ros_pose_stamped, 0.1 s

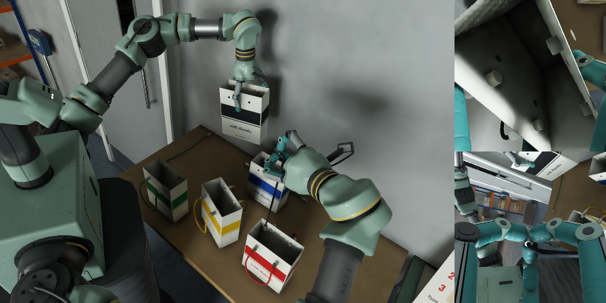R 519 -89 1372, 0 94 -35, -9 -34 -93, 6, tips 0 -12 133, 8 4 132, -11 6 132. L 603 265 1272, 10 -5 -99, -77 -63 -5, 77, tips 0 53 147, 38 -22 146, -36 -21 146. Base. Camera 224 -480 1801, 29 67 -68, 94 -35 6
right_pose: {position: {x: 0.5185, y: -0.0890, z: 1.3715}, orientation: {x: -0.819, y: 0.039, z: 0.024, w: 0.571}}
right_gripper: {position: 0.0063}
right_thumb: {thumb_x: 0.0000, thumb_y: -0.0122, thumb_z: 0.1328}
right_index: {index_x: 0.0080, index_y: 0.0037, index_z: 0.1320}
right_middle: {middle_x: -0.0107, middle_y: 0.0064, middle_z: 0.1322}
left_pose: {position: {x: 0.6029, y: 0.2649, z: 1.2716}, orientation: {x: 0.902, y: -0.427, z: 0.057, w: 0.000}}
left_gripper: {position: 0.0767}
left_thumb: {thumb_x: 0.0000, thumb_y: 0.0527, thumb_z: 0.1467}
left_index: {index_x: 0.0384, index_y: -0.0224, index_z: 0.1462}
left_middle: {middle_x: -0.0363, middle_y: -0.0206, middle_z: 0.1461}
base: {forward: 0.0000, left: 0.0000, turn_left: 0.000}

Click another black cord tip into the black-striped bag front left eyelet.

right_pose: {position: {x: 0.5183, y: -0.0895, z: 1.3715}, orientation: {x: -0.819, y: 0.039, z: 0.024, w: 0.572}}
right_gripper: {position: 0.0083}
right_thumb: {thumb_x: 0.0000, thumb_y: 0.0058, thumb_z: 0.1186}
right_index: {index_x: -0.0140, index_y: -0.0080, index_z: 0.1104}
right_middle: {middle_x: 0.0125, middle_y: -0.0075, middle_z: 0.1101}
left_pose: {position: {x: 0.5903, y: 0.1912, z: 1.3040}, orientation: {x: 0.953, y: -0.281, z: 0.114, w: 0.020}}
left_gripper: {position: 0.0617}
left_thumb: {thumb_x: 0.0000, thumb_y: 0.0430, thumb_z: 0.1454}
left_index: {index_x: 0.0354, index_y: -0.0174, index_z: 0.1456}
left_middle: {middle_x: -0.0322, middle_y: -0.0141, middle_z: 0.1450}
base: {forward: 0.0001, left: -0.0002, turn_left: 0.000}
